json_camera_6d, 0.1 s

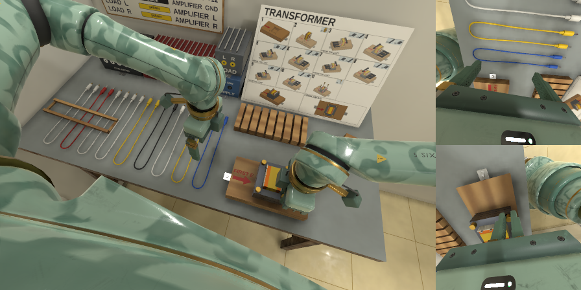R 167 127 498, -2 51 86, -30 82 -49, 12. L -33 -17 556, 0 51 86, 42 -78 46, 110. Base. Head 25 60. Camera 576, 0 -51 -86
{"right": {"position": [0.167, 0.127, 0.498], "rotation": [0.955, 0.263, -0.139, -0.297, 0.817, -0.495], "gripper": 0.012}, "left": {"position": [-0.033, -0.017, 0.556], "rotation": [-0.909, -0.361, 0.207, 0.416, -0.784, 0.461], "gripper": 0.110}, "base": [0.000, 0.000, 0.000], "head": [0.442, 1.039]}

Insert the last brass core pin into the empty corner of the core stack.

{"right": {"position": [0.167, 0.127, 0.498], "rotation": [0.955, 0.263, -0.140, -0.297, 0.816, -0.495], "gripper": 0.024}, "left": {"position": [-0.033, -0.017, 0.556], "rotation": [-0.910, -0.360, 0.205, 0.415, -0.784, 0.461], "gripper": 0.110}, "base": [0.000, 0.000, 0.000], "head": [0.444, 1.037]}
